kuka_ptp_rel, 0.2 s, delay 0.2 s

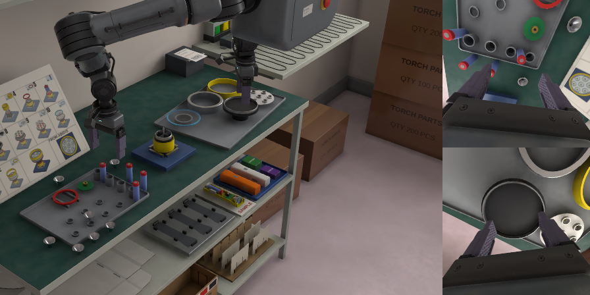R joints 71 54 -123 116 -48 -30 -80, 276 -271 89, -1 0 -100, 69 -72 -1, 78. L joints 73 57 -113 105 -55 -18 48, 370 316 114, 0 0 -100, 100 6 0, 87. Torso joints 592. Base. Camera -791 1467 1125, 47 -71 -53, -82 -57 4

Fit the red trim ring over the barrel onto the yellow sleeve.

L: PTP_REL {A1 -1.30, A2 1.83, A3 -0.60, A4 -6.05, A5 3.21, A6 3.37, A7 -9.59}
